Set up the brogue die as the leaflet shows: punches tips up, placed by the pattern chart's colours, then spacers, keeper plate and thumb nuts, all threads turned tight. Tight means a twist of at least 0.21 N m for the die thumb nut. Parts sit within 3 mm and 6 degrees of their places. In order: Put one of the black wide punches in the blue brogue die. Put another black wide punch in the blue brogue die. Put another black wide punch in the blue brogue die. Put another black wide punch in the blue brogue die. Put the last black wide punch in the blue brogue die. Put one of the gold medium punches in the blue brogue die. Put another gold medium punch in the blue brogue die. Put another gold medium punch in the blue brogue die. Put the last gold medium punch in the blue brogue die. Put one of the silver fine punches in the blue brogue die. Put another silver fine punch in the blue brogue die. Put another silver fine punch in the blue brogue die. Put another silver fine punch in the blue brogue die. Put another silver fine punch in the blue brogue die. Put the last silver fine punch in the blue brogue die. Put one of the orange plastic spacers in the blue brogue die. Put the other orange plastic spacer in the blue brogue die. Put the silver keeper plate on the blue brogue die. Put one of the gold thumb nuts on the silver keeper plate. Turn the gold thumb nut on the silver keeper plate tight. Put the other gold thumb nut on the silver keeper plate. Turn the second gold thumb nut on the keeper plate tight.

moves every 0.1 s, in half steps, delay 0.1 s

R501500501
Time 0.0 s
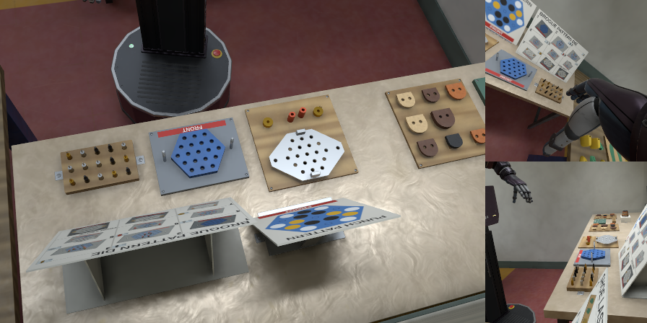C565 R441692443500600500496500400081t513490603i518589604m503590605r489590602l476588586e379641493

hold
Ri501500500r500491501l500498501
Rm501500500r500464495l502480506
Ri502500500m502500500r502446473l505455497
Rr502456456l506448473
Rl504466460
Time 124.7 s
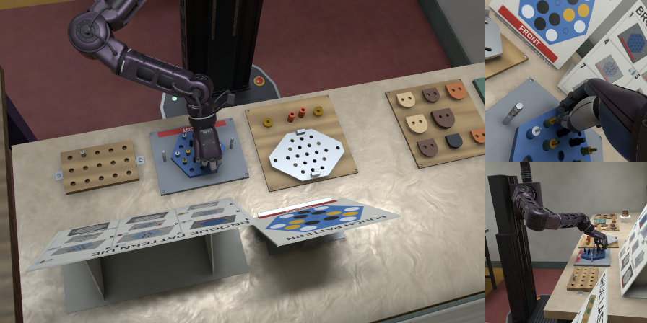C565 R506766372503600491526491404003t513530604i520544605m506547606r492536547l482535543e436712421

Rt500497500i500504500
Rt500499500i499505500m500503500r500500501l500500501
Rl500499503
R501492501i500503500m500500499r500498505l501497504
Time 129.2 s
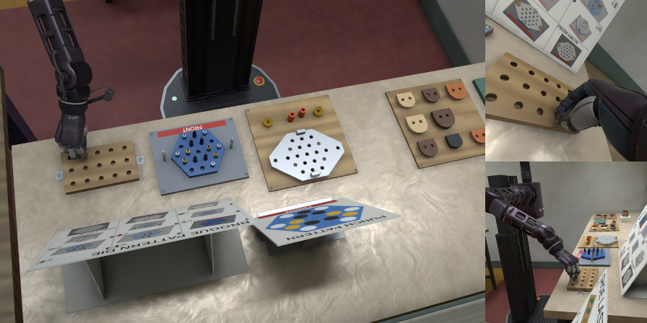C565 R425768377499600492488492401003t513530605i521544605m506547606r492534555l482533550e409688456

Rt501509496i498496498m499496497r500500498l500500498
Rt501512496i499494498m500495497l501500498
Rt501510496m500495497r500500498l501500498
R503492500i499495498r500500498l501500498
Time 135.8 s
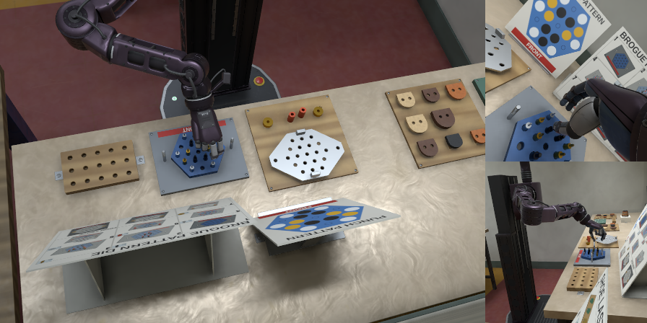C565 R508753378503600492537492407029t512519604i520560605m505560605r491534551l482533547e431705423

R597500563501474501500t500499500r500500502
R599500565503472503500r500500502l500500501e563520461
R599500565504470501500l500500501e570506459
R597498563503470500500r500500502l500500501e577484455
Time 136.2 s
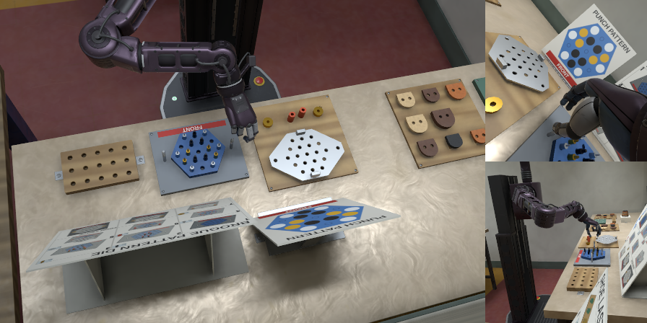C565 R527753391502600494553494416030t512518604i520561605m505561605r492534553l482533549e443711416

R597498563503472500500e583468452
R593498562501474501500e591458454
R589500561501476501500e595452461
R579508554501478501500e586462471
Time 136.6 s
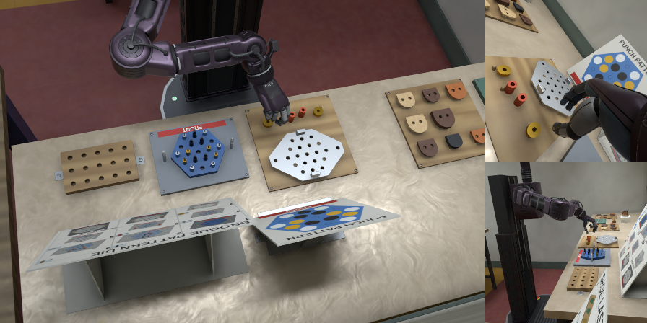C565 R546753403503600496568495427030t512518604i520561605m505561605r492534555l482533550e460706406

R567518545501482501500e572488483
R547530532503488500500e548518496
R529538519501492499500e526528502
R513538510e510526504
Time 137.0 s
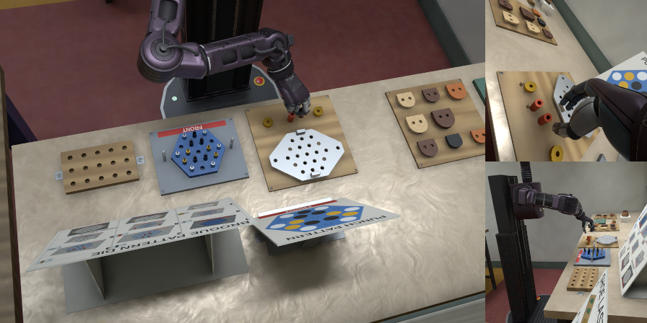C565 R558757411502600498576497435030t512518604i520561605m505561605r492534555l482533550e475703402

R504532504
hold
R500506503
hold
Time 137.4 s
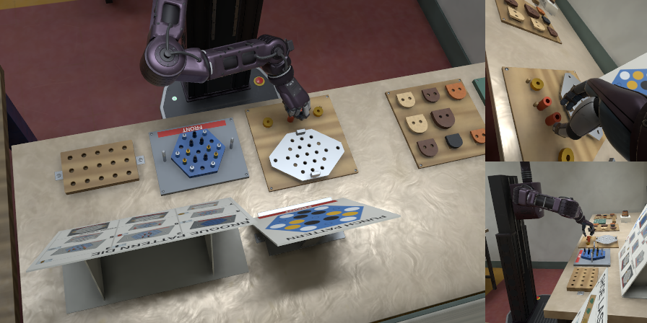C565 R559762412503600498577496436030t512518604i520561605m505561605r492534555l482533550e477707403

hold
hold
R503510500
R503520497
R503526500
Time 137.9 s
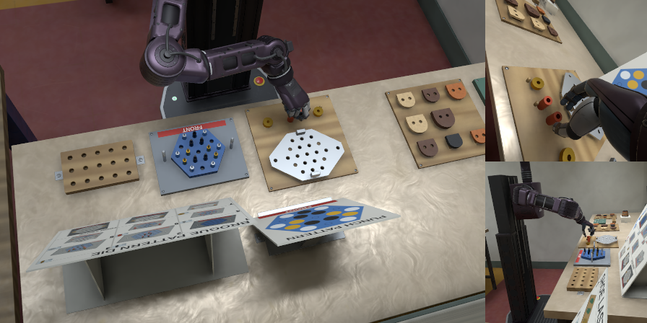C565 R559764412503600498577496436030t512518604i520561605m505561605r492534555l482533550e477707403

R501526501
R501516501
hold
hold
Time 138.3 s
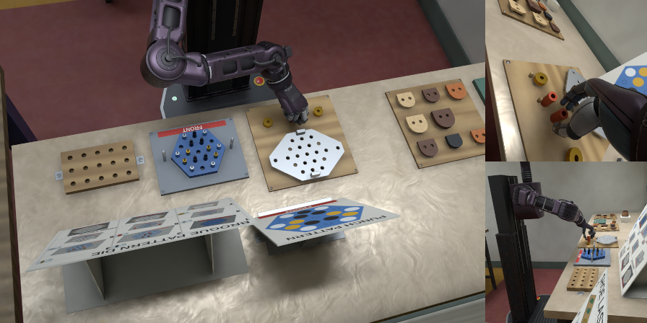C565 R559768411503600498577496436030t512518604i520561605m505561605r492534555l482533550e477710404

Rt500504500i500496500m500496500
hold
Rt500504500i500496500m500496500
Rt500504500i500496500m500496500
Ri500496500m500496500
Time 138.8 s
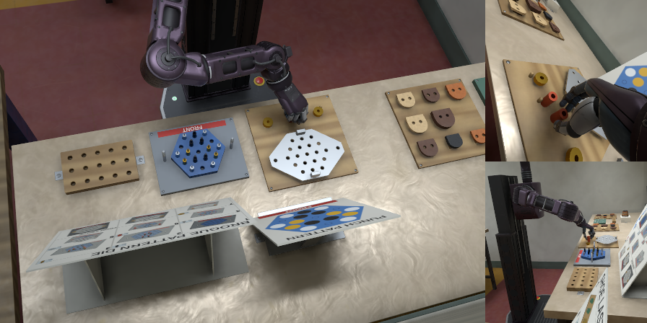C565 R559768411503600498577496436022t512522604i520557605m505556605r492534555l482533550e477711404

Rt500503500i500496500m500496500
Rt500503500i500495500m500495500
Rt500503500i500496500m500495500
Rt500504500i500495500m500495500
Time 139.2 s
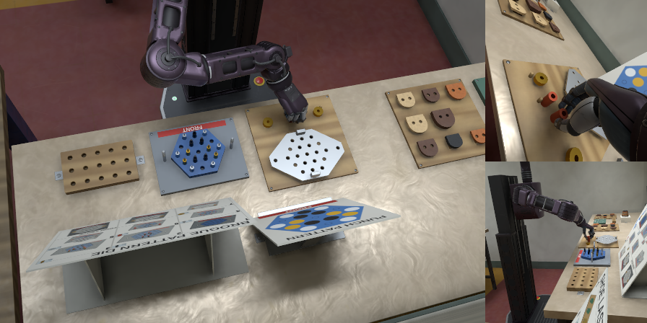C565 R559768411503600498577496436014t513525604i520552605m505551605r492534555l482533550e477711404

Rt500501500i500499500m501500500
Rt501506498i499498499m500498499
Rt501512496i499496498m500496497r500500498l501500498
Rt502515495i498493498m499493497
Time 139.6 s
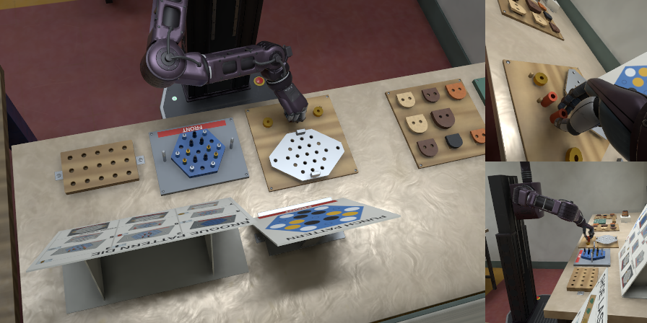C565 R559768411503600498577496436012t513526604i520551605m505550605r492534555l482533550e477710404

R501486501t501513496i499493498r500500498
R501470501t501513496i499492497r500500498l501500498
R501446501500502500500i499492497r500500498
R497430500500504500500r500500498l500500498e500448489
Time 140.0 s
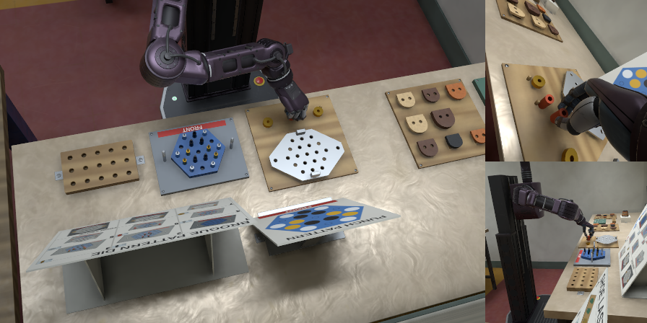C565 R559764411503600498577496436009t513527604i520550605m505549605r492534552l483533547e476709404

R474420492500508500500t500511497i498495499m500495498r500500498l500500498e479434491
R447426480500512503500t500509497m500496498r500500498l500500498e455422495
R422452469500516503500r500500498e422442506
R404480461500518500500t500511497i499493498m500495498r500501498l500501498e400468520
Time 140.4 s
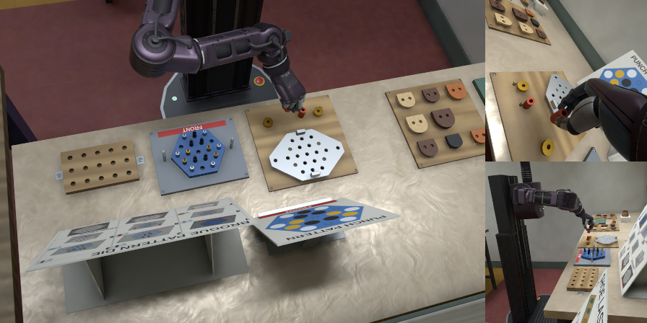C565 R552749408503600497573496431010t513527604i520550606m505549605r492534550l482533545e472697402

R397494457500520500500t500513496i499493497m500494497e392488532
R395498457500522500500r500501498e395488540
R395500457501524501500t500510497i499495498m500495498l500501499
R395500457500526503500t500509497m500496498r500501499
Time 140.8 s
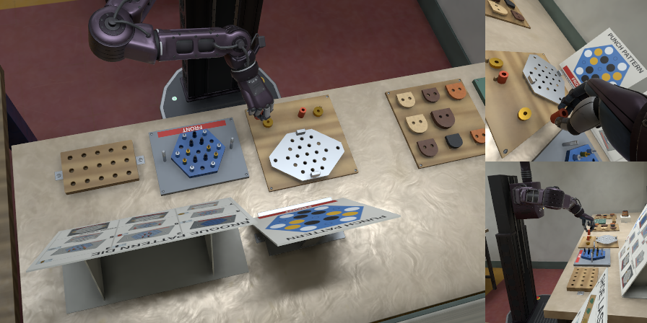C565 R531748400503600497562496422010t513527604i520550605m505549605r492535548l482534543e452692408

R397500457499526501500
R397500457499526501500t500511497i499494498m500495498l500501500
R395500457500526500500t501512496
R395498457500524500500t501513496m500494498
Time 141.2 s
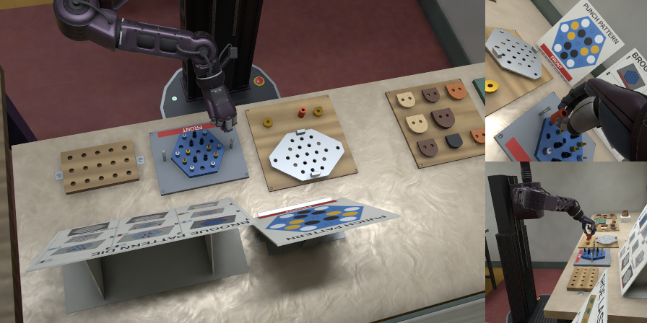C565 R510748390502600497547496412010t512527604i520550605m505549605r492536547l482535543e433692419

R399498458500522500500i499493498
R403500459500520503500m500493497
R413500463500518503500
R424500466499516501500
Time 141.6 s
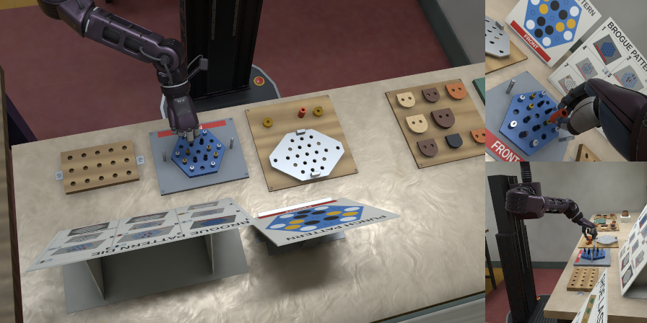C565 R489748382501600497533497406009t512528604i521550605m505549605r492536547l482535543e421691432

R436504472500512500500
R449510478
R466516487499504501500
R484520493499502501500
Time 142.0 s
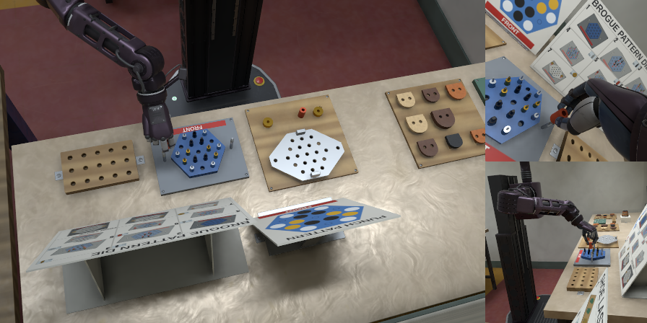C565 R477750377501600497527497404009t512527604i521550605m505549605r492536547l482535543e417691439

R496514499
R500506500
hold
hold
hold
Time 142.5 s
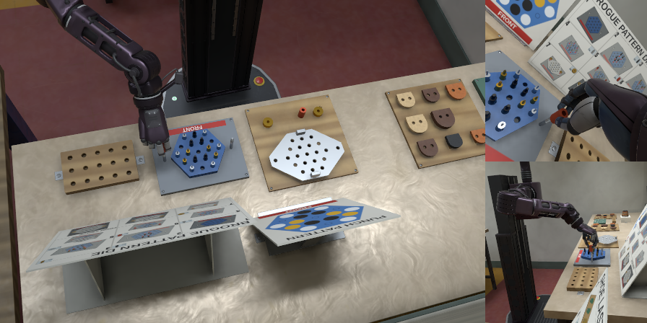C565 R475752376500600497526497404009t512527604i521550605m505549605r492536547l482535543e416691439

hold
hold
R504498501
hold
R503498500
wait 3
R503502500
R503506500
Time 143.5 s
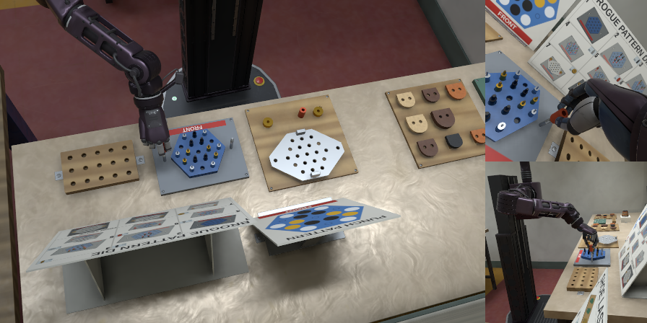C565 R476752376501600497526496404009t512527604i521550605m505549605r492536547l482535543e417691439

R503510500
R501512501
R501512501
R501512501
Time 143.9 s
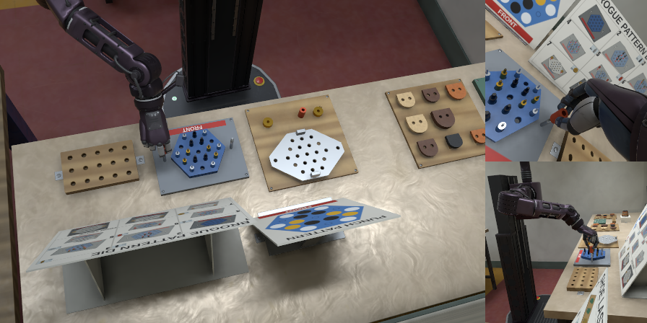C565 R476754376500600497526497404009t512527604i521550605m505549605r492536547l482535543e417692438

R501512501
R501512501
R501512501
R503512500
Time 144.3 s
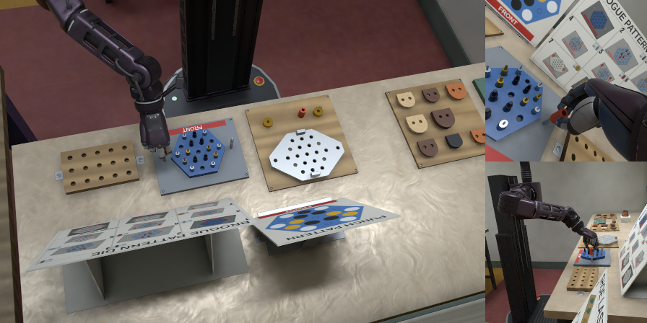C565 R476757376500600497526497404009t512527604i521550605m505549605r492536547l482535543e417693438

R503510500
R501510501
R501510501
R501512501
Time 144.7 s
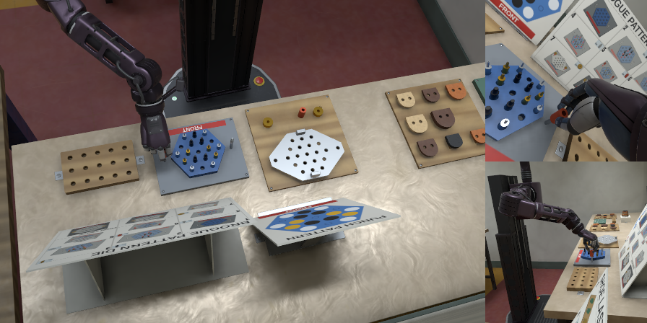C565 R476759376501600497526497404009t512527604i521550605m505549605r492536547l482535543e418693437

R501512501
R501512501t502513496i498493497
R501510501
R501512501
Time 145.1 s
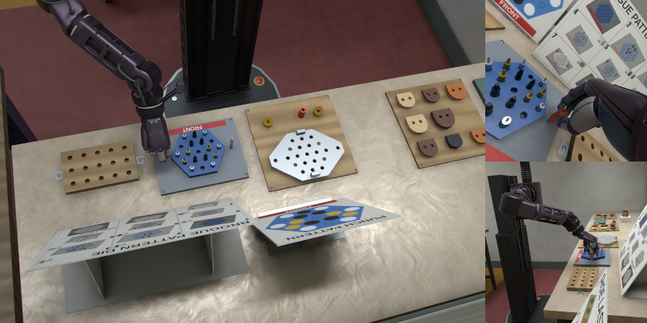C565 R476761376501600497526497404009t513527604i520550605m505549605r492536547l482535543e418694437

R501512501
R503512500t501511497i498494498m500495498
R503510500t500508498i499495498m500496498
R501510501
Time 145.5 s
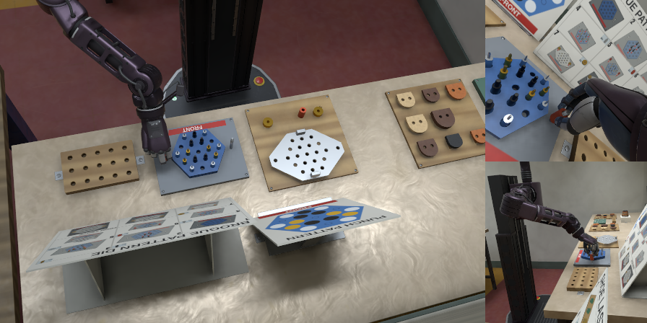C565 R476764375500600497526497404010t513527604i520550605m505549605r492536547l482535543e418695436

R501512501
R501512501t500510497
R501510501
hold
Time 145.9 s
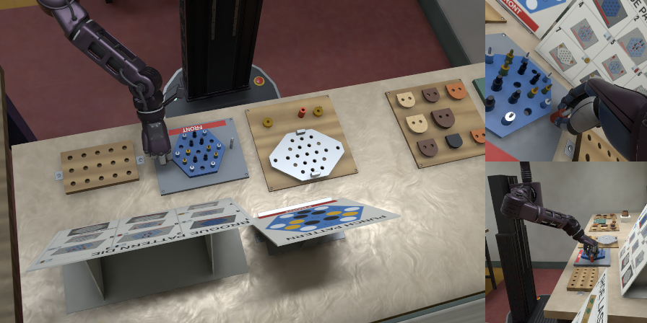C565 R476766375500600497526497404010t513526604i520549605m505549605r492536547l482535543e419695436

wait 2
Rt500505498i499498499m500498499
Rt500499500i500499500m500499500
Rt500498500i500502500m500502500
Rt500496500i500504500m500504500
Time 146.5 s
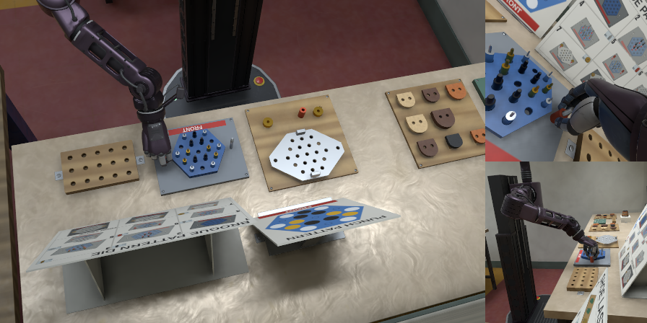C565 R476767376500600497526497404011t513526604i520550605m505549605r492536547l482535543e419696435

Rt500495500i500506500m500508500r500500501l500500501
Ri500506500m500508500r500499504l500500503
Rt500498500m500505500r500499503l500499503
Rr500499505l501498505
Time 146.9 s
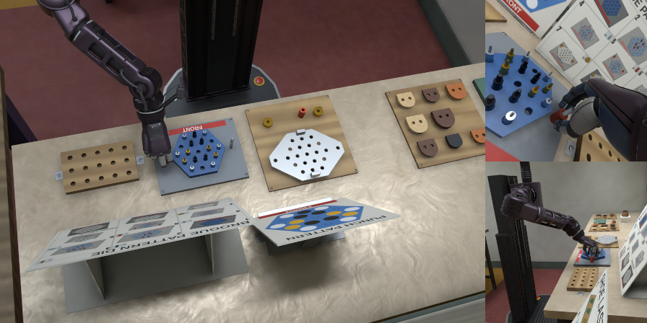C565 R476767376500600497526497404022t512521604i520556605m505556605r492535548l482535544e419696435

R501492501r500499504l501498503
R501478501r500499504
R504458501l500500501
R509440503500496500500l500500502
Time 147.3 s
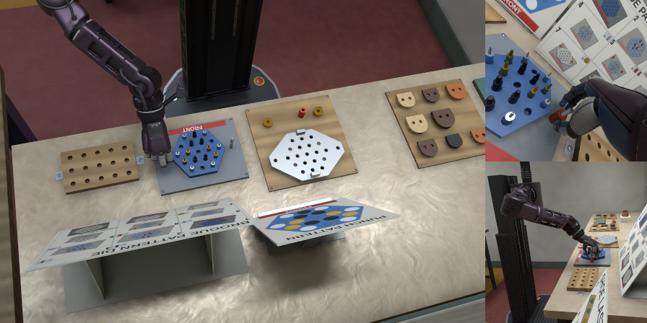C565 R476765376500600497526497404025t512521604i520558605m505558605r492534554l482533548e419695436

R530438512500494500500t500497500i500503500m500503500
R561450529500492500500r500500501e508484483
R590470539500488500500
R603486543500486500500
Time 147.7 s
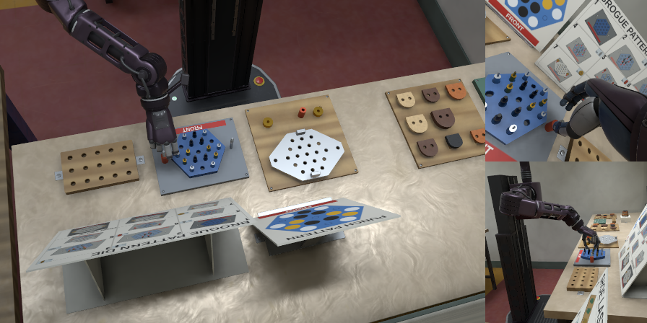C565 R481754378501600496529496404029t512519604i520560605m505560605r492534555l482533550e418692436

R606498546500484500500
R604500548500480500500
R604500548500478500500
R606498546501478499500e570508439
